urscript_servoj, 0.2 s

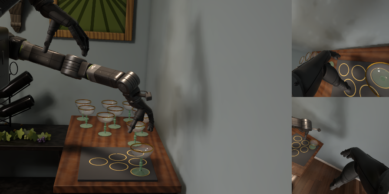R joints 119 67 -71 118 -88 101 -130, 374 -292 500, 0 0 -100, 100 0 0, 96, tips 15 -12 123, 21 106 124, 4 106 125, -13 107 122, -28 104 102. L joints 76 -3 -75 40 38 -88 84, 631 47 146, -13 -3 -99, -73 -67 12, 96, tips 15 13 123, 24 -106 124, 6 -106 125, -10 -40 66, -21 -39 59. Torso joints 330. Camera 559 -1388 641, 6 97 -24, 100 -4 6
servoj([2.0856, 1.1740, -1.2410, 2.0514, -1.5339, 1.7688, -2.2725]) # right
rq_move(0) # right
set_thumb([0.015, -0.012, 0.123]) # right
set_index([0.021, 0.106, 0.124]) # right
set_middle([0.004, 0.106, 0.125]) # right
set_ring([-0.013, 0.107, 0.122]) # right
set_little([-0.028, 0.104, 0.102]) # right
servoj([1.3258, -0.0586, -1.3156, 0.7015, 0.6654, -1.5428, 1.4625]) # left
rq_move(0) # left
set_thumb([0.015, 0.013, 0.123]) # left
set_index([0.024, -0.106, 0.124]) # left
set_middle([0.006, -0.106, 0.125]) # left
set_ring([-0.010, -0.040, 0.066]) # left
set_little([-0.021, -0.039, 0.059]) # left
set_torso([0.330])

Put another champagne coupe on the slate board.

servoj([2.0864, 1.1745, -1.2406, 2.0511, -1.5337, 1.7694, -2.2733]) # right
servoj([1.2557, 0.1211, -1.1985, 0.9073, 0.5882, -1.5862, 1.4161]) # left
set_thumb([0.016, 0.013, 0.123]) # left
set_middle([0.007, -0.106, 0.125]) # left
set_little([-0.022, -0.039, 0.060]) # left
